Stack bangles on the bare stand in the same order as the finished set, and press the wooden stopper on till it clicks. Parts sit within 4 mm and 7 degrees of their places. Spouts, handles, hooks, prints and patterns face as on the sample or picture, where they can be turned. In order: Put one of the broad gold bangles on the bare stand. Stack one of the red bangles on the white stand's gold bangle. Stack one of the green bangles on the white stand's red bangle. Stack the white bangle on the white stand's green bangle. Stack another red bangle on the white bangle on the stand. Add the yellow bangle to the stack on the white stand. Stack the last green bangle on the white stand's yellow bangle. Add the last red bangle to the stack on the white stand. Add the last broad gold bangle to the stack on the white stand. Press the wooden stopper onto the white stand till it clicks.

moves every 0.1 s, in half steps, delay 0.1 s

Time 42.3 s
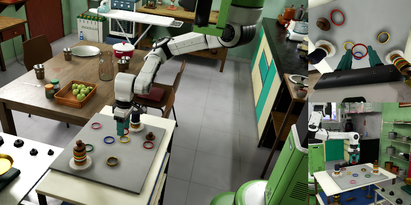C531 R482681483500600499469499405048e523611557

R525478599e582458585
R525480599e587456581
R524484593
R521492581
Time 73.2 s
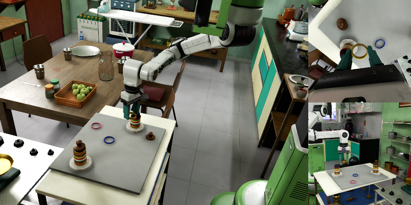C531 R488676506500600500435500424048e542615568

R517494563e568472545
R507506539
R502512519
R499512507
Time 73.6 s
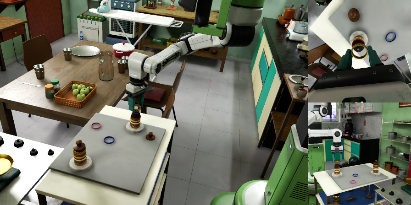C531 R491676515500600500435500424048e550612573

hold
hold
hold
R497516499
R496528500
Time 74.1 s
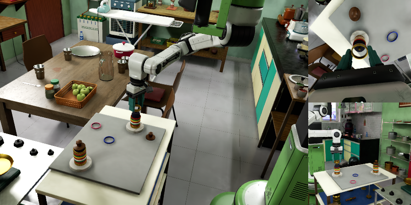C531 R491676516500600500435500424048e551613573

R496538502
R497540499
R497536499
R497528499500500500520
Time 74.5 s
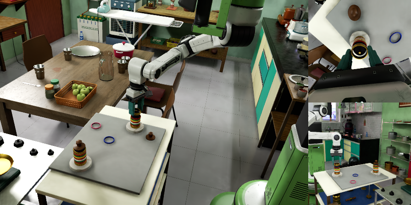C531 R491684516500600500435500424048e552616571

R497518499
R497510499
hold
hold
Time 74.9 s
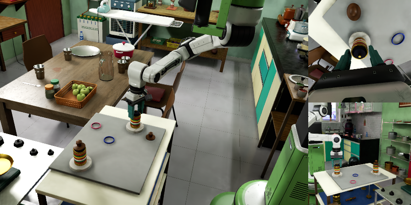C531 R491686516500600500435500424063e552617571

R496504497
hold
hold
hold
R497492499
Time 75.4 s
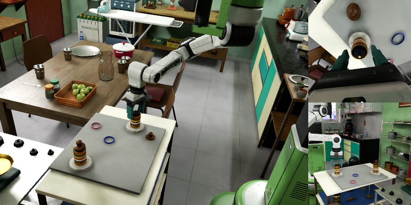C531 R491686516500600500435500424068e552617571

R500480496
R518478483e521484517
R539486466500500500476
R555510452
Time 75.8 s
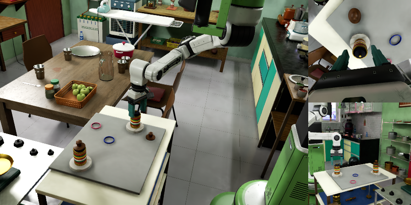C531 R496682512500600500435500424068e553616572

R562534444
R560546445
R551546454
R533538467e523512498
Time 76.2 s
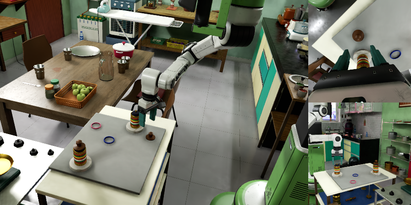C531 R508689501500600500435500424053e557624568

R517528481
R506518493
R500512496
hold
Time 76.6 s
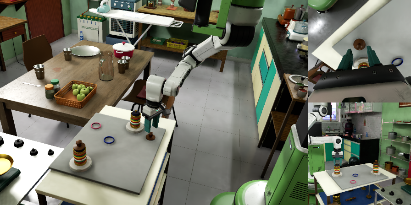C531 R511693499500600500435500424044e558626567

hold
hold
R497514499
R497524499
R497534499
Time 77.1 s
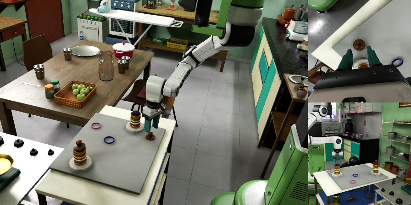C531 R511695499500600500435500424044e558627566

R496540500
R496540500
R497532499500500500460
R497522499500500500460
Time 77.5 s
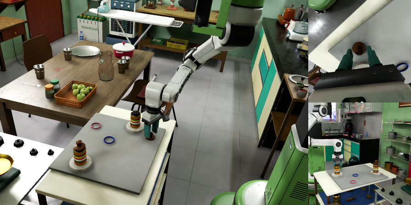C531 R511702499500600500435500424044e559629564

R497516499500498500460
hold
R497504499502500499466
hold
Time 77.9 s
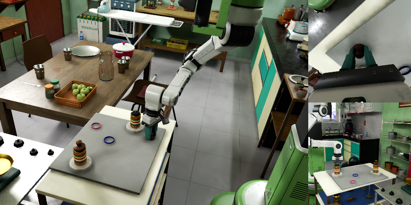C531 R511704499500600500436500423022e559630564

hold
R497504499
hold
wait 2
R497492499
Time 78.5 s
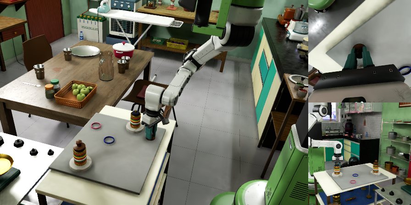C531 R511704499500600500436500423020e559630564

R496474500
R492450502
R487430506e504462531
R476418516e499452536
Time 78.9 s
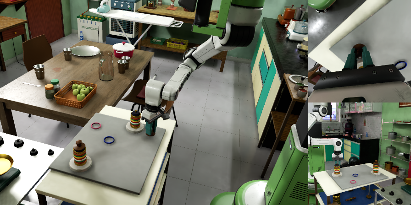C531 R510694500500600500436500423020e558626567

R464414526e497448535
R449424537e497448535
R437438545e496448533
R435456549500500500500e500454529
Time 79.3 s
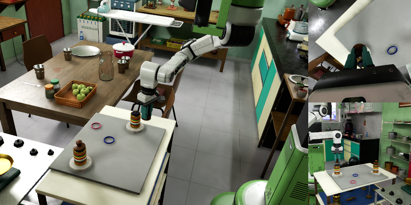C531 R501677508500600500436500423020e553616572

R437474545e504462522
R455496532
R474512519
R488516508
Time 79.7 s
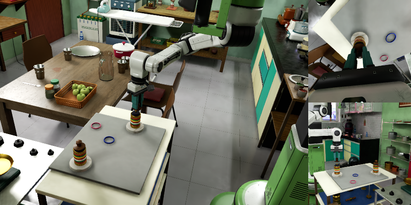C531 R492674515500600500436500423020e550612573

R494514501
hold
hold
R497504499
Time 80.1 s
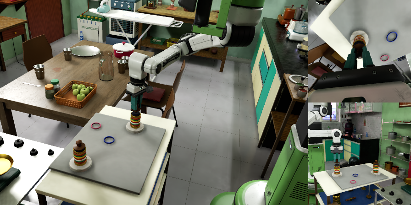C531 R491676516500600500436500423020e551613573

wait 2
R497510499
R497518499
R497522499
R497522499
R497522499
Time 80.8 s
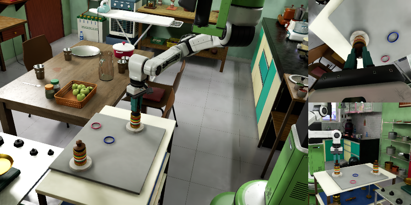C531 R491678516500600500436500423020e551614572

R497522499
R497522499
R497530499
R497536499
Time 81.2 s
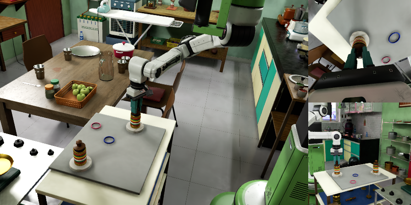C531 R491680516500600500436500423020e552615572

R497538499
R497538499
hold
R496504497500500500500
hold
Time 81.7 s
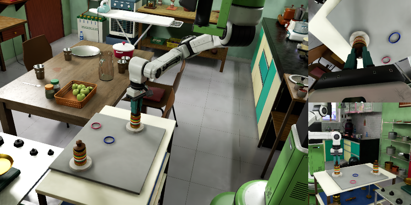C531 R491681516499600500436500423020e552616572

hold
hold
hold
R496502500
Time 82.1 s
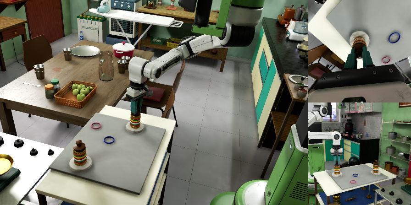C531 R491681516499600500436500423020e552616572

hold
hold
R497500499500500500518
hold
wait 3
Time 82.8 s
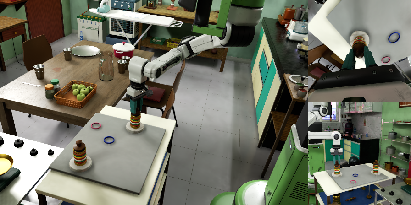C531 R491680516499600500436500423037e552616572

hold
R496500497502500499540
R496490497502500499540
R497470499500500500540
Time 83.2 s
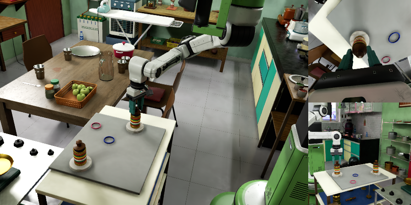C531 R491679516500600501436500423052e551615572

R497446499500500500538
R496428500e508456525
R495416498
R496418500
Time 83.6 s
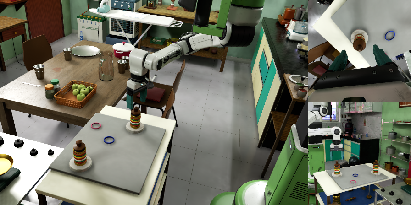C531 R491666516499600501436500423088e549608575

R497428499499500498500
R496448497
R496468497
R497486499
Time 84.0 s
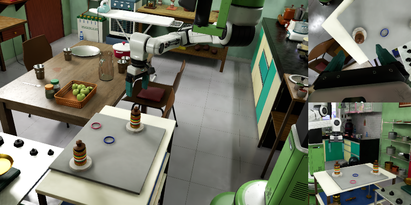C531 R491652516500600500436500423094e547602576

R497496499
hold
hold
hold
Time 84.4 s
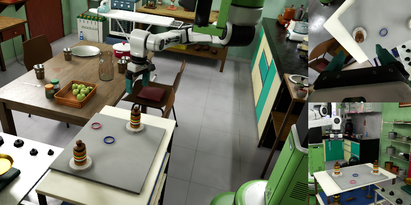C531 R491650516500600501436500423094e546602576

hold
hold
hold
hold
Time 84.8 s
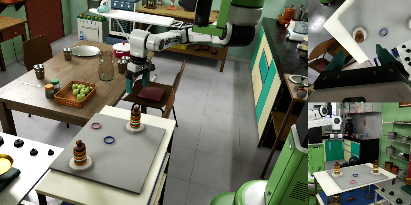C531 R491650516500600501436500423094e546602576

hold
hold
hold
hold
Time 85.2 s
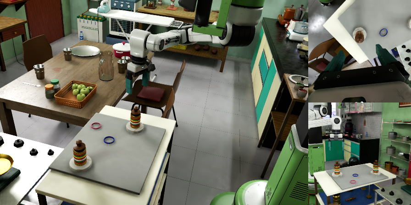C531 R491650516500600501436500423094e546602576

done
